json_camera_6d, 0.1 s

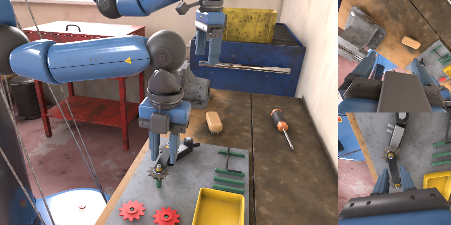R -10 91 583, -2 90 44, 97 13 -21, 30. L 110 -168 791, -2 89 45, 25 44 -86, 94. Base. Camera 1202, 2 -90 -45
{"right": {"position": [-0.010, 0.091, 0.583], "rotation": [0.247, -0.426, 0.871, 0.969, 0.128, -0.212], "gripper": 0.030}, "left": {"position": [0.110, -0.168, 0.791], "rotation": [0.968, -0.096, 0.231, 0.249, 0.436, -0.865], "gripper": 0.094}, "base": [0.000, 0.000, 0.000]}

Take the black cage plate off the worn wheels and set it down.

{"right": {"position": [-0.011, 0.091, 0.584], "rotation": [0.247, -0.426, 0.871, 0.969, 0.127, -0.213], "gripper": 0.000}, "left": {"position": [0.110, -0.168, 0.791], "rotation": [0.968, -0.096, 0.231, 0.249, 0.436, -0.865], "gripper": 0.094}, "base": [0.000, 0.000, 0.000]}
